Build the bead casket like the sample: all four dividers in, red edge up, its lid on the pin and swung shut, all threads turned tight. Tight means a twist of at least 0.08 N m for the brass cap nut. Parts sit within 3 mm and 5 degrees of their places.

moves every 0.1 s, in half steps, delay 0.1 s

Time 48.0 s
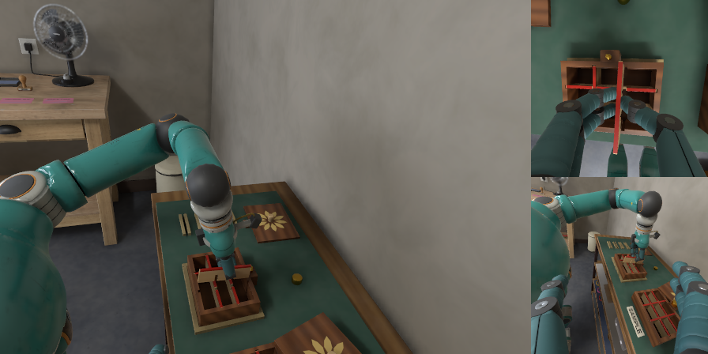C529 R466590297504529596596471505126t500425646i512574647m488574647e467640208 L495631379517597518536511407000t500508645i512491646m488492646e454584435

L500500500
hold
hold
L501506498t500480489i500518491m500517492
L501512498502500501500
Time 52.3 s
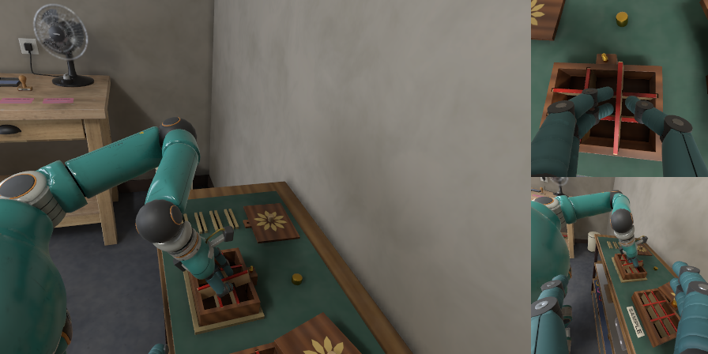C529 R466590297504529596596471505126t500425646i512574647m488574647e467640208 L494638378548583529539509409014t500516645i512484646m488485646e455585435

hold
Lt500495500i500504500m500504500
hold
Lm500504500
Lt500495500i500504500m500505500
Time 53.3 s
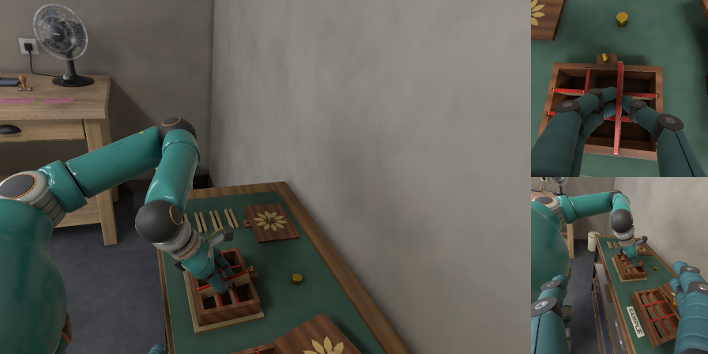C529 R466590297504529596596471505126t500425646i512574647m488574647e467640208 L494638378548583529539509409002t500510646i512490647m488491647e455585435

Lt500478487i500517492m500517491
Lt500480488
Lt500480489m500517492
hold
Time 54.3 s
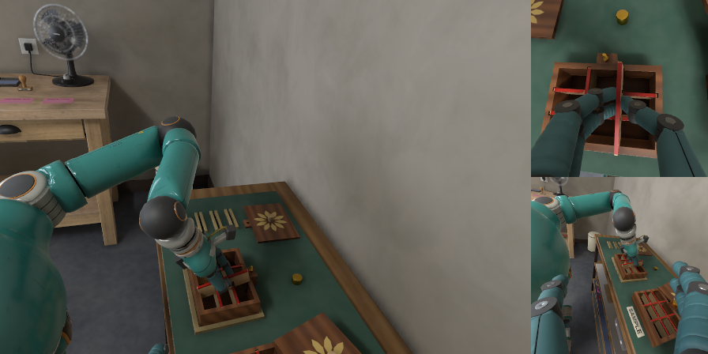C529 R466590297504529596596471505126t500425646i512574647m488574647e467640208 L494637378544585528539509409000t500507645i512491646m488492646e455585435

L502488501494500515500
L502492501496498511500
L502496501497500507500
L500498500499500504500
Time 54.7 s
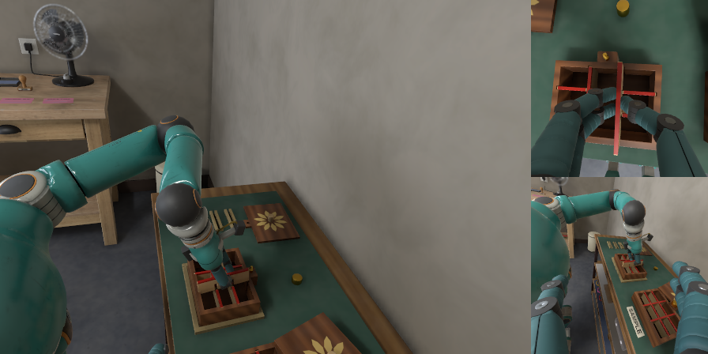C529 R466590297504529596596471505126t500425646i512574647m488574647e467640208 L494635379534591524539509408000t500507645i512491646m488492646e454585436

L500498500
hold
hold
hold
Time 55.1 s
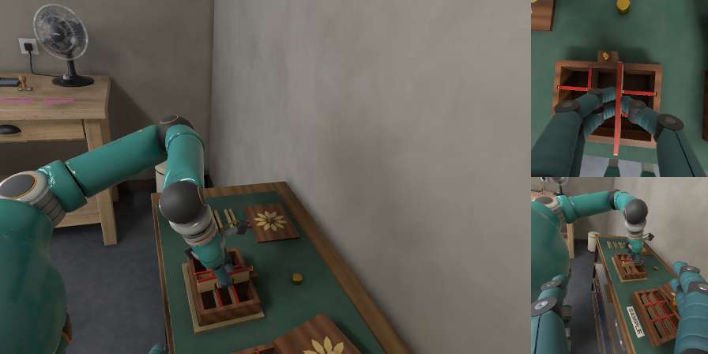C529 R466590297504529596596471505126t500425646i512574647m488574647e467640208 L494634379533592523539509408000t500507645i512491646m488492646e454585436

L502502501499502504500
L502504501500504506500
L502506501499502508500
L503508499497500507500
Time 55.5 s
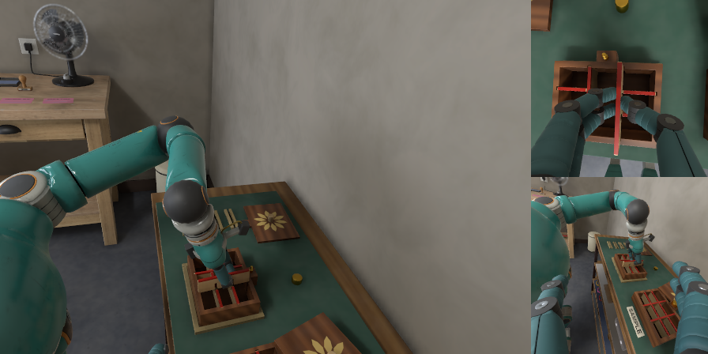C529 R466590297504529596596471505126t500425646i512574647m488574647e467640208 L494635379530593522537510408000t500507645i512491646m488492646e454585436

L504508501498500506500e499502504
L502508501499500504500e500500500
L502504501e500500500
Le501500498
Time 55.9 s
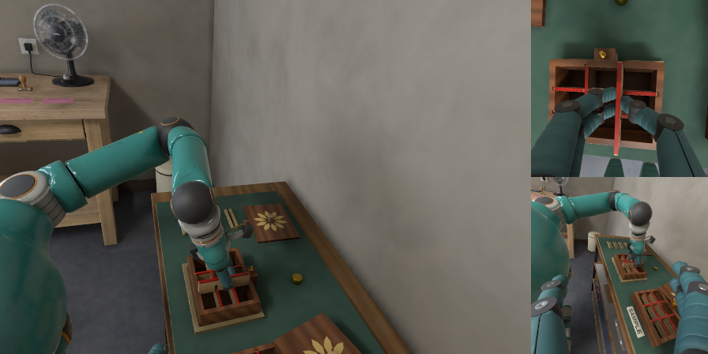C529 R466590297504529596596471505126t500425646i512574647m488574647e467640208 L495637379527594521537510408000t500507645i512491646m488492646e454586436

hold
hold
hold
L500506500
L500514500
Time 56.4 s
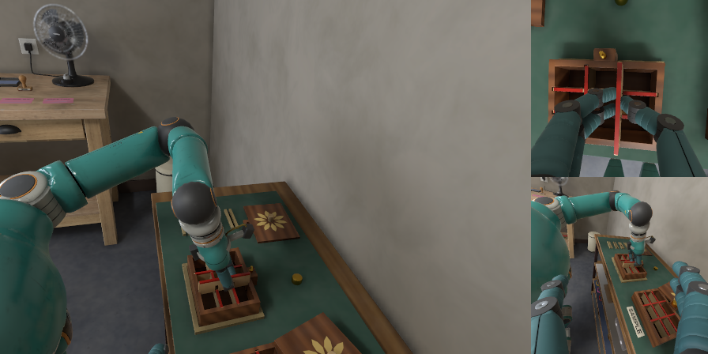C529 R466590297504529596596471505126t500425646i512574647m488574647e467640208 L495637379527594521537510408000t500507645i512491646m488492646e454586436

L500518500
L498516499t500485492i500513494m500513494
L498510499t500495498i500504498m500505498
Lt500501500i500499500m500499500
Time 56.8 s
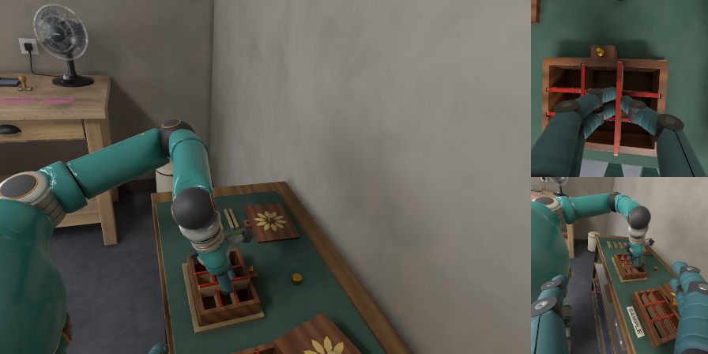C529 R466590297504529596596471505126t500425646i512574647m488574647e467640208 L495640379527594521537510408000t500508645i512491646m488492646e455588436

Lt500502500i500498500m500498500
Lt500503500i500496500m500497500
Lt500503499i500495500m500496499
Lt500503500m500497500
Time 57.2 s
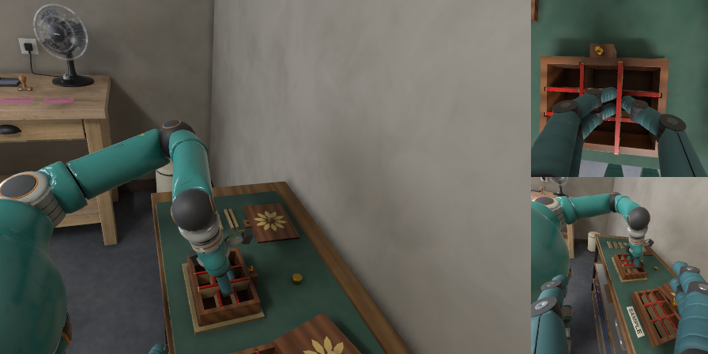C529 R466590297504529596596471505126t500425646i512574647m488574647e467640208 L495640379527594521537510408004t500511645i512489646m488489647e455588436

Lt500502500i500496501
Li500498500
Lm500499500
hold
Lt500501500i500501500m500499500
Lt500502500
L500496500t500506500i500497500m500495500
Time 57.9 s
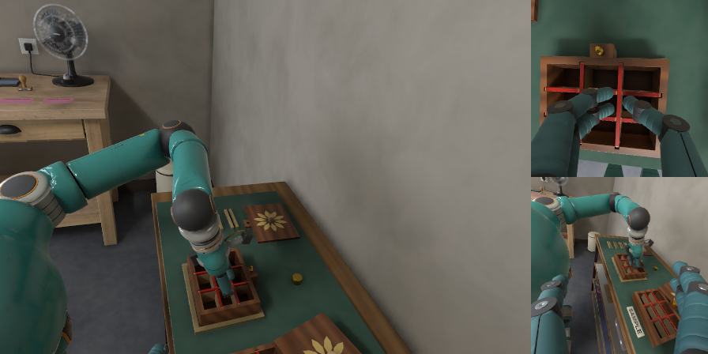C529 R466590297504529596596471505126t500425646i512574647m488574647e467640208 L495640379527594521537510408011t500513645i512484646m488486646e455588436

L502480501t500510500i500492500m500491500
L502464505499496502500i500492501
L509460521499480504500
L517466539497460503500e487470501
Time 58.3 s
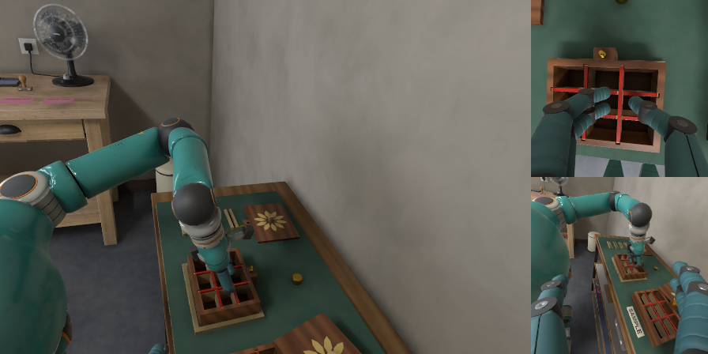C529 R466590297504529596596471505126t500425646i512574647m488574647e467640208 L495635380525594521540510409027t500523645i512478646m488479646e454585436

L520482551496448505500e481464505
L522494558494442504500
L524500559494438504500
L523502561494438504500
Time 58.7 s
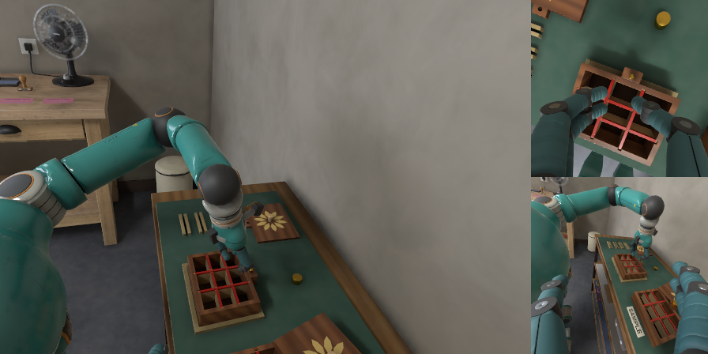C529 R466590297504529596596471505126t500425646i512574647m488574647e467640208 L499632389515596525568508427029t500524645i512477647m488477646e451581438

L523500561493438501500
L523498561494438500500
L523500561494440500500
L524502559492440499500
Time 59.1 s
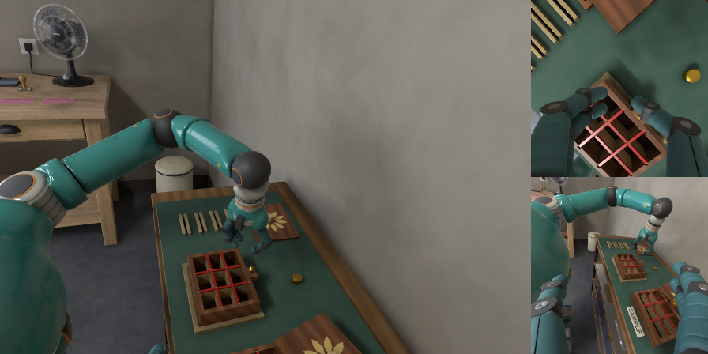C529 R466590297504529596596471505126t500425646i512574647m488574647e467640208 L503632403501597523594507466029t500524645i512477647m488477646e449583440

L523500561493440497500
L523500561494440498500
L521500560493438497500e493500508
L521500560493440495500
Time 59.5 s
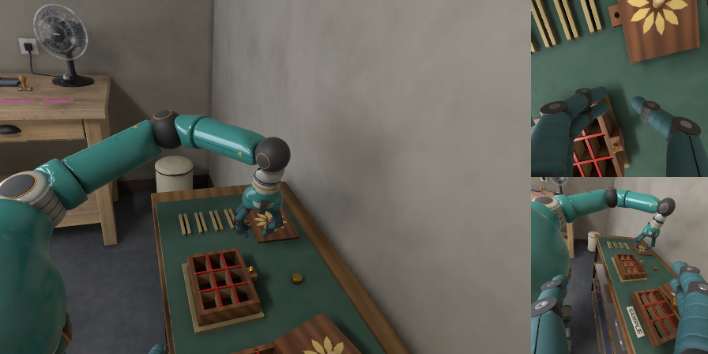C529 R466590297504529596596471505126t500425646i512574647m488574647e467640208 L508632416493599515599505511029t500524645i512477647m488477646e448585443

L522498563496440494500
L521502560496440494500
L522500558497440492500
L521500560497440492500
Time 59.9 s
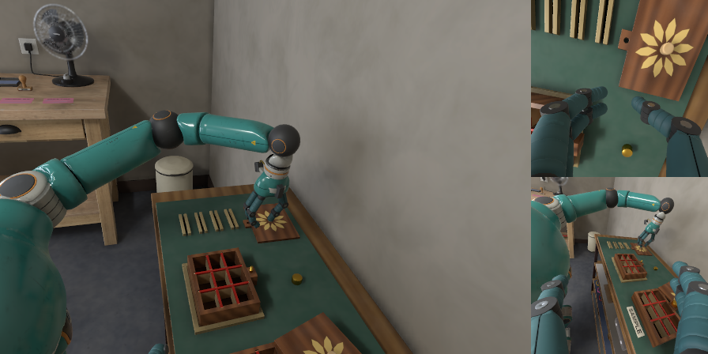C529 R466590297504529596596471505126t500425646i512574647m488574647e467640208 L513632430491599506584504554029t500524645i512477647m488477646e447585444

L521500560497438492500
L521502560499440491500
L520506558499442491500
L518514552500446494500
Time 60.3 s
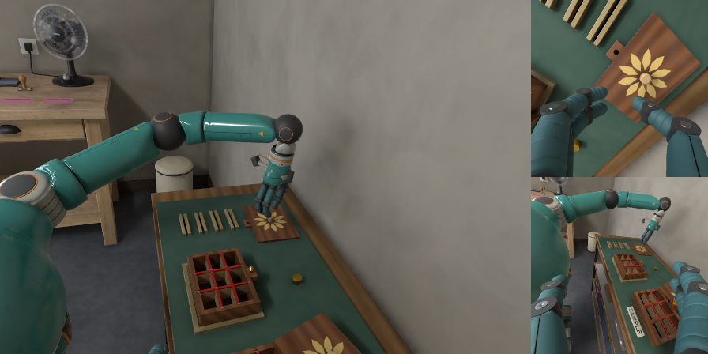C529 R466590297504529596596471505126t500425646i512574647m488574647e467640208 L517632443496600501551502586029t500524645i512477647m488477646e447587445

L513522538502460494500
L509526521501478496500
L502518512501490498500
L501506503
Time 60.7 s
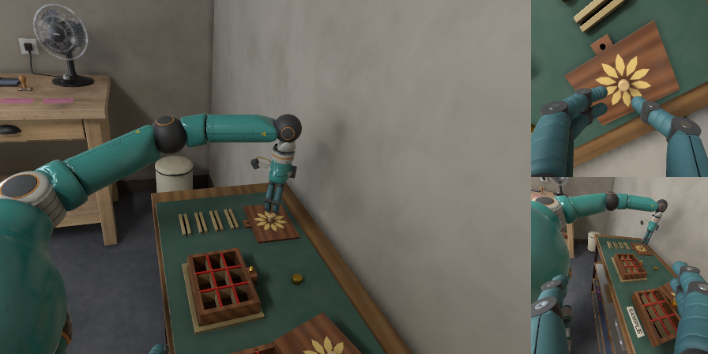C529 R466590297504529596596471505126t500425646i512574647m488574647e467640208 L520636451499600500522500598029t500524645i512477647m488477646e447589445

hold
hold
hold
L497512503
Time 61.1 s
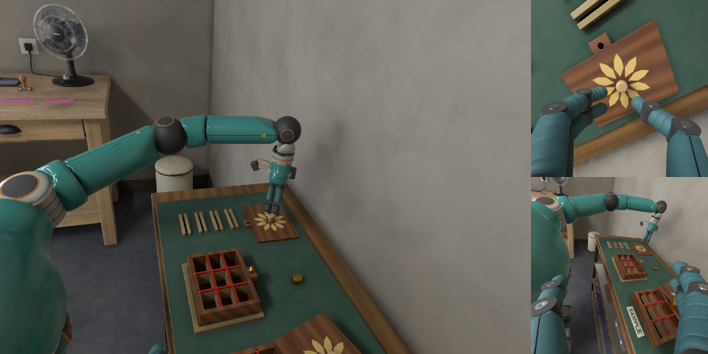C529 R466590297504529596596471505126t500425646i512574647m488574647e467640208 L520637452500600500521500598029t500524645i512477647m488477646e447590445

L495524507500498500500
L494534510
L494538509500498500500
L496532505
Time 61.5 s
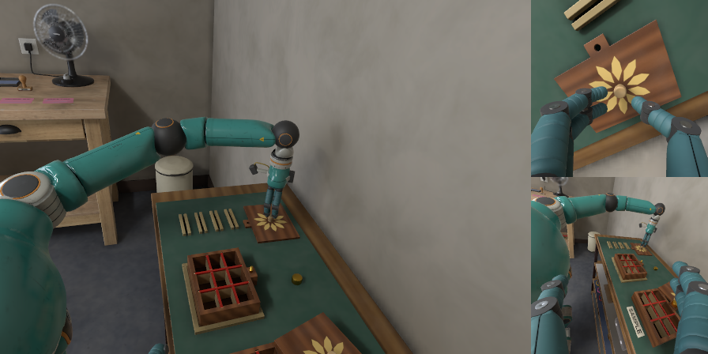C529 R466590297504529596596471505126t500425646i512574647m488574647e467640208 L519642453500600500520500598029t500524645i512477647m488477646e446593447

L497524501
L500512500
L500504500
Lt500497500i500504500m500504500
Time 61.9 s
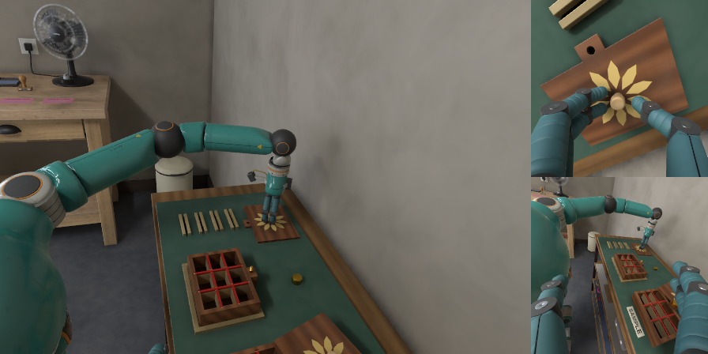C529 R466590297504529596596471505126t500425646i512574647m488574647e467640208 L519647454500600500519500598029t500524645i512477647m488477646e445594448

Lt500496500i500505500
Li500505500m500504500
Lt500496501i500505500m500505500
Lt500496501i500505500
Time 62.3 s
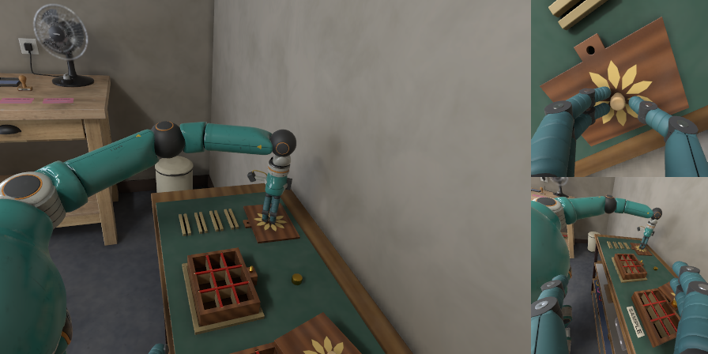C529 R466590297504529596596471505126t500425646i512574647m488574647e467640208 L519647454500600500519500598022t500520645i512482647m488481646e445594448

Lt500496500i500505500m500504500
Lt500495500i500505500m500505500
Lt500494500i500505500
Li500506500m500505500
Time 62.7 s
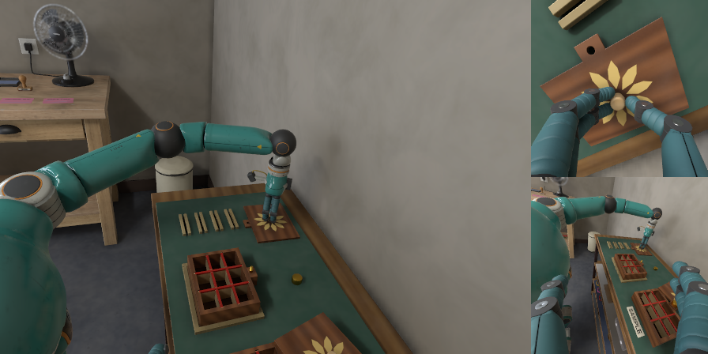C529 R466590297504529596596471505126t500425646i512574647m488574647e467640208 L519647454500600500519500598012t500515646i512487647m488486647e445594448

Lt500496498i500503498m500503499
Lt500488494i500509495m500509496
Lt500481490i500515493m500515493
Lt500479489i500516493m500517493
Lt500479489
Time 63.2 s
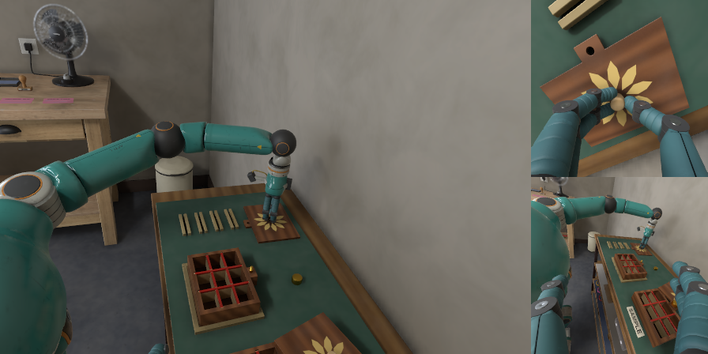C529 R466590297504529596596471505126t500425646i512574647m488574647e467640208 L519647454500600500519500598007t500513645i512490646m488487646e445594448

Lm500517492
Li500513494
hold
L500496500
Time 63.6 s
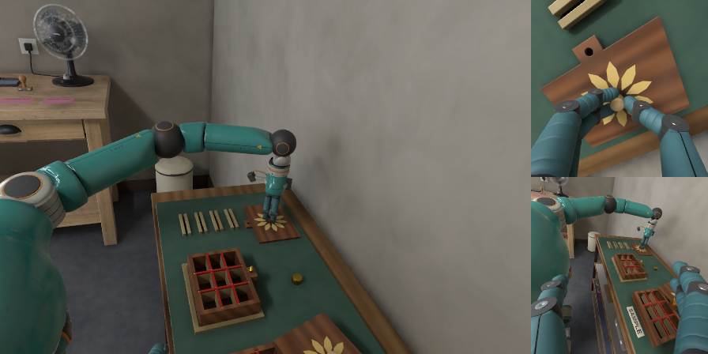C529 R466590297504529596596471505126t500425646i512574647m488574647e467640208 L519647454500600500519500598006t500513645i512491645m488488646e445594448

L500480500
L500460500
L500432496500506500500
L497416490500514500500
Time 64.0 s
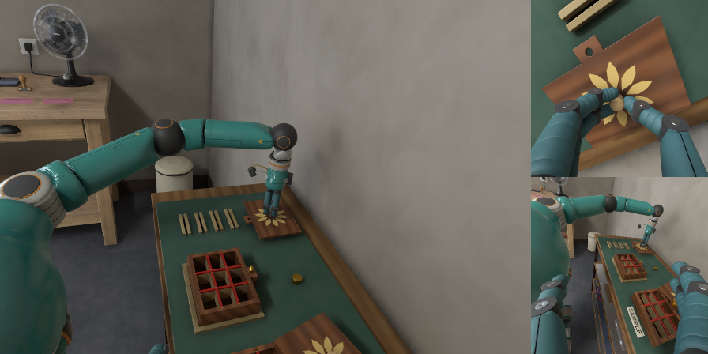C529 R466590297504529596596471505126t500425646i512574647m488574647e467640208 L519638453500600500521500598006t500513645i512491645m488488646e446591447

L491426479500532500500
L484452470500550500500
L482476465500558500500e484482509
L482490465499560502500
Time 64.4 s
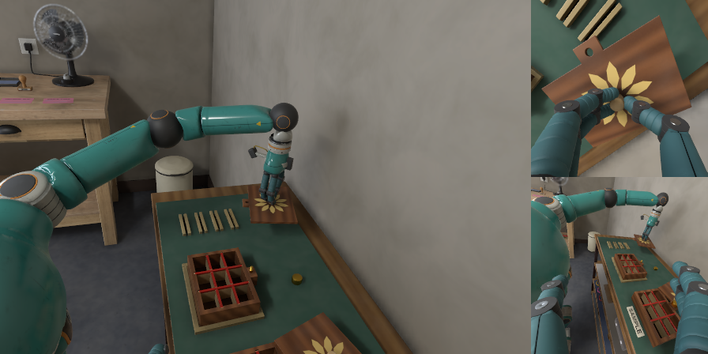C529 R466590297504529596596471505126t500425646i512574647m488574647e467640208 L516627448500600500547500588006t500512645i512491645m488487646e445586446

L482496465499562502500
L483500463498562499500
L483500463498560499500
L483500463499560502500
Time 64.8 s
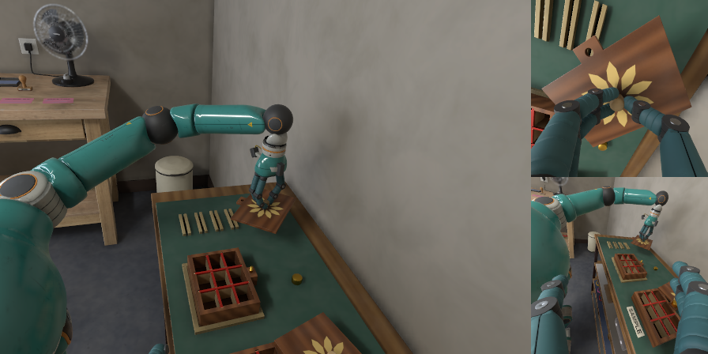C529 R466590297504529596596471505126t500425646i512574647m488574647e467640208 L513627440500600500582500558006t500512645i512491645m488487646e441585449

L483500463499560502500
L483500463497560501500
L483498463498560499500i500512495
L483500463500560500500
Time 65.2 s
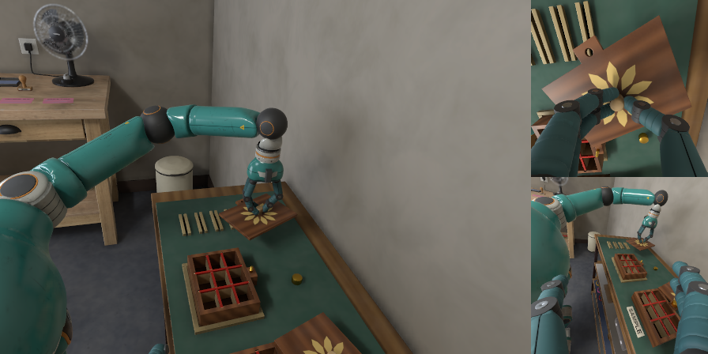C529 R466590297504529596596471505126t500425646i512574647m488574647e467640208 L509627432500600500599500516006t500512645i512491645m488487646e439585450

L483500463499560502500e493494501
L483498463499560502500
L483498463498560499500
L482500465498562499500
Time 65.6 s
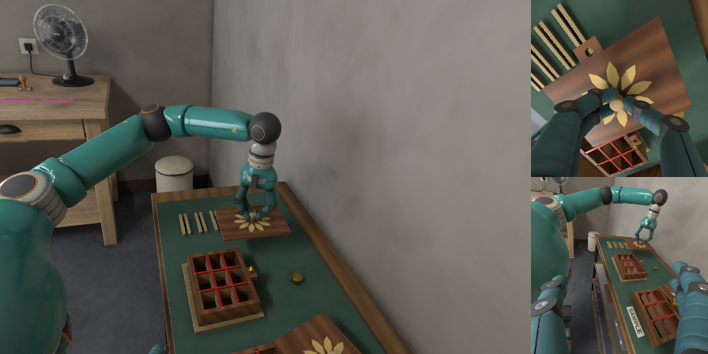C529 R466590297504529596596471505126t500425646i512574647m488574647e467640208 L505627424500600500595500470006t500512645i512491646m488487646e438585451

L482500465499560502500
L483498463499560502500
L483498463500560500500
L483500463500560500500
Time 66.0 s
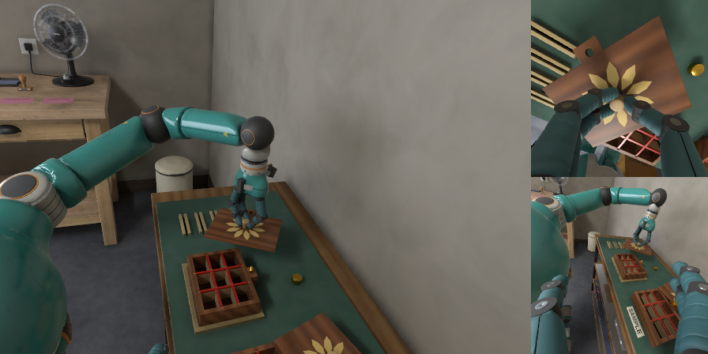C529 R466590297504529596596471505126t500425646i512574647m488574647e467640208 L501627415500600500568500426006t500512645i512491646m488487646e439586451

L483500463497560501500
L483500463497560501500
L483498463500560500500e504496495
L482498465500560500500
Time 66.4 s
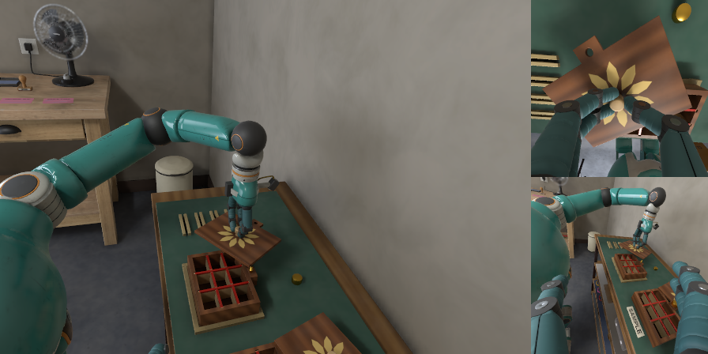C529 R466590297504529596596471505126t500425646i512574647m488574647e467640208 L498627408500600500533500406006t500512645i512491646m488487646e440586450

L482498465500560500500m500518492
L483500463499560502500
L484500464499560502500
L484500464498560499500
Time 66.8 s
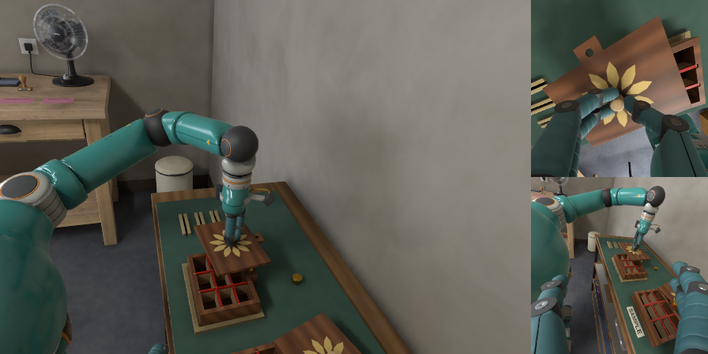C529 R466590297504529596596471505126t500425646i512574647m488574647e467640208 L494627399500600500488500401006t500512645i512491646m488487646e442586449

L484502465498556499500
L484508470500550500500e509502493
L489514478500536500500
L494516489499520502500
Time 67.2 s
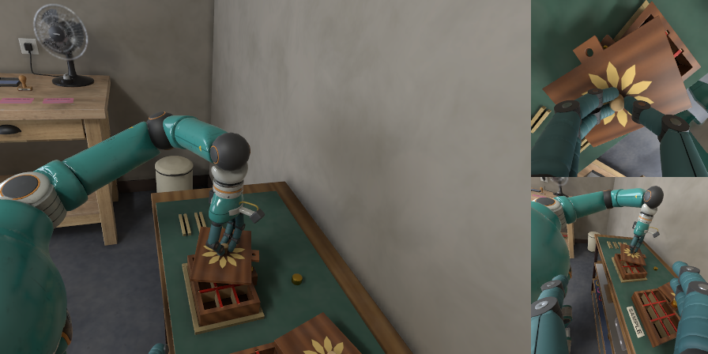C529 R466590297504529596596471505126t500425646i512574647m488574647e467640208 L490629392500600500448500415006t500512645i512491646m488487646e444588447

L498512495499508502500
hold
hold
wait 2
L500502500501504496500
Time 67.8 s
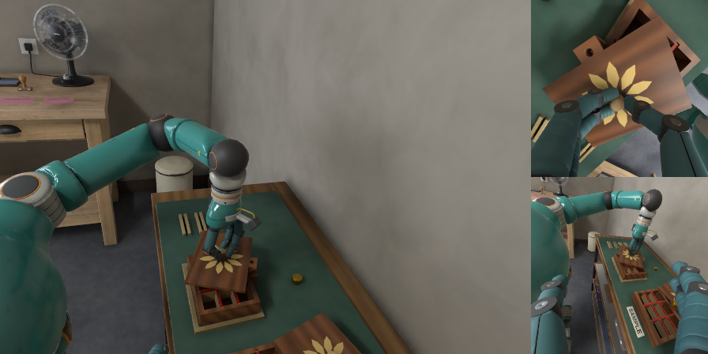C529 R466590297504529596596471505126t500425646i512574647m488574647e467640208 L490630391500600500445500417006t500512645i512491646m488487646e445589447

L499506497505506493500
L499512497504506495500
L499516497
L500518500501502498500
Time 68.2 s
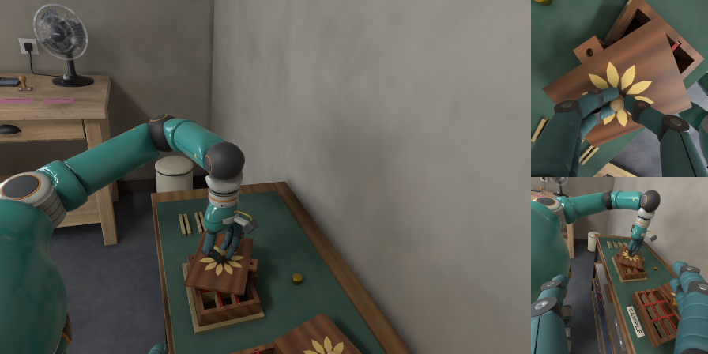C529 R466590297504529596596471505126t500425646i512574647m488574647e467640208 L490632391503600502442503419006t500512645i512491646m488487646e445589447

L500516500
L500510500i500511496m500519491
hold
hold
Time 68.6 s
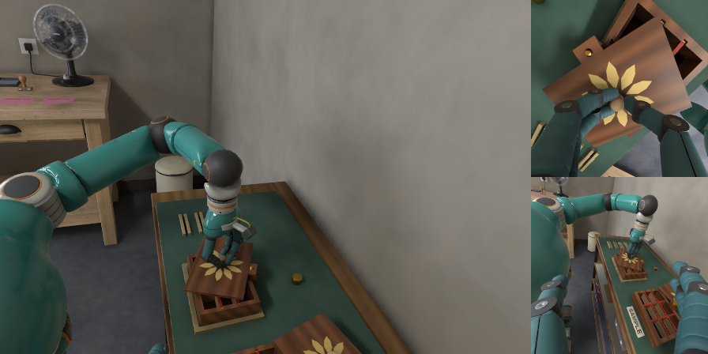C529 R466590297504529596596471505126t500425646i512574647m488574647e467640208 L490635391503600503441504419006t500512645i512491646m488487646e445591448

hold
L500500496500494500500
L499500491500486500500
L501500486500478500500
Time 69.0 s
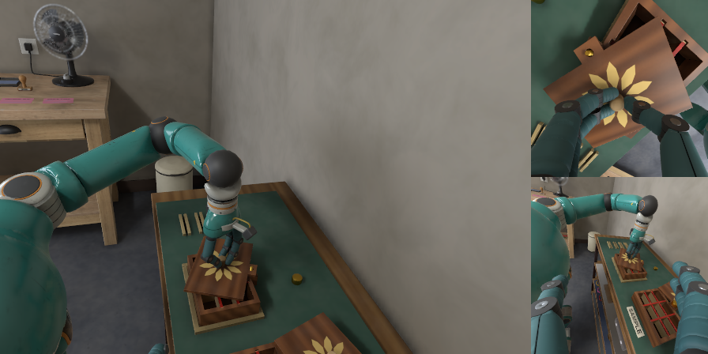C529 R466590297504529596596471505126t500425646i512574647m488574647e467640208 L490635391503600503443504418006t500512645i512491646m488487646e445591448

L501500481500470500500
L503500482500466500500
L504500480500466500500
L505500483500470500500
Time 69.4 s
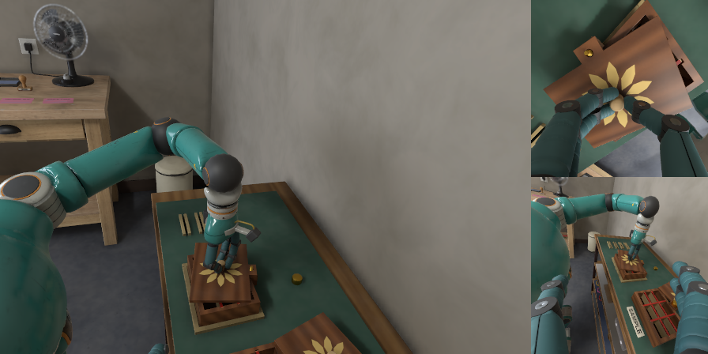C529 R466590297504529596596471505126t500425646i512574647m488574647e467640208 L491635387503600503461504408006t500512645i512491646m488487646e447590445

L504500484500474500500
L504502491500482500500e506492491
L502504494500492500500t500485493i500509497m500515494
L501504498t500495498i500503499m500505498
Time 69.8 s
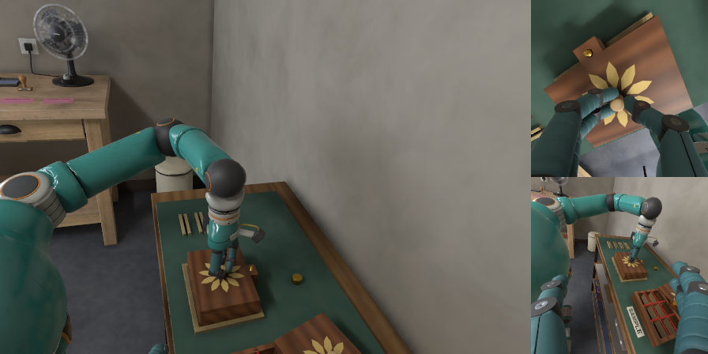C529 R466590297504529596596471505126t500425646i512574647m488574647e467640208 L492636384502600504480504402006t500512645i512491646m488487646e450589443

Lt500501500i500499500m500499500
L500502500500500500500t500502500i500498500m500498500
Lt500503500i500497500m500497500
Lt500504500i500496500m500497500
Lt500512500i500485500m500489500
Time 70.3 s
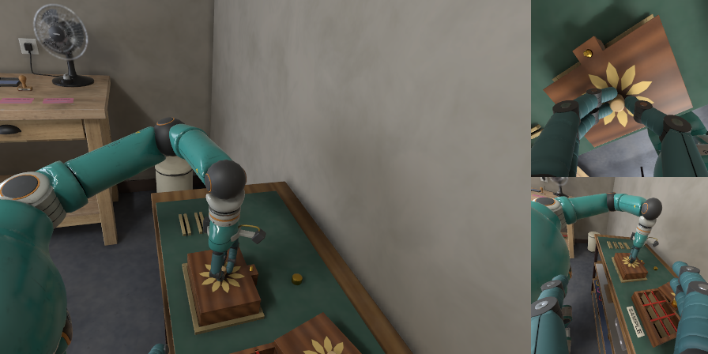C529 R466590297504529596596471505126t500425646i512574647m488574647e467640208 L492636384502600504481504402011t500515645i512488646m488484647e450589442

Lt500510501i500484500
Li500489500m500493500
Li500496500m500498500
Lt500501500i500501500
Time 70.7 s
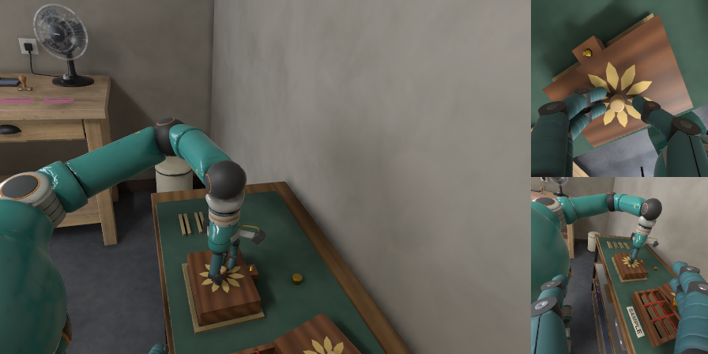C529 R466590297504529596596471505126t500425646i512574647m488574647e467640208 L492636384502600504480504402033t500525646i512474646m488475647e450589442

Li500501500
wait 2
L500482500t500501500i500499500m500499500
L504464501500496500500
L519460506500478500500
L536468508500462500500
